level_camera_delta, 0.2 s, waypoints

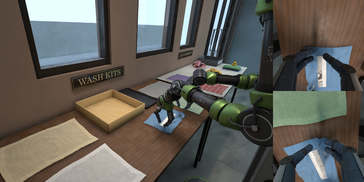R 322 489 876, -1 100 0, 67 0 -74, 30, tips 0 -24 145, 12 23 146, -12 23 147. L 165 489 691, 0 100 0, -75 0 66, 22, tips 0 20 145, 12 -19 147, -12 -19 147. Base. Camera 546, 2 41 91, 100 -4 0

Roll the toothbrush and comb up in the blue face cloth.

R500502500500499501501t500500500i500501500m500499499 L500502500500501500500t500500500i500500500m500500500 B500500500
